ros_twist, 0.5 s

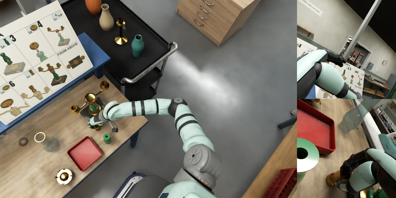R 498 -173 905, 0 0 -100, 74 67 0, 18, tips 15 24 104, 20 56 105, 6 54 105. L 432 229 1434, -3 -100 -6, -96 4 -27, 81, tips 13 10 103, 18 -89 104, 3 -89 105. Base. Camera 188 -22 1952, 17 -39 -91, -80 -59 11

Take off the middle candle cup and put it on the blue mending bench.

right_twist: {linear: {x: 0.003, y: -0.001, z: 0.000}, angular: {x: 0.00, y: 0.00, z: 0.00}}
right_gripper: {position: 0.003}
right_thumb: {thumb_x: 0.000, thumb_y: 0.000, thumb_z: 0.000}
right_index: {index_x: 0.000, index_y: 0.000, index_z: 0.000}
right_middle: {middle_x: 0.000, middle_y: 0.000, middle_z: 0.000}
left_twist: {linear: {x: 0.000, y: 0.000, z: 0.000}, angular: {x: 0.00, y: 0.00, z: 0.00}}
left_gripper: {position: 0.081}
left_thumb: {thumb_x: 0.000, thumb_y: 0.000, thumb_z: 0.000}
left_index: {index_x: 0.000, index_y: 0.000, index_z: 0.000}
left_middle: {middle_x: 0.000, middle_y: 0.000, middle_z: 0.000}
cmd_vel: {linear: {x: 0.000, y: 0.000}, angular: {z: 0.000}}
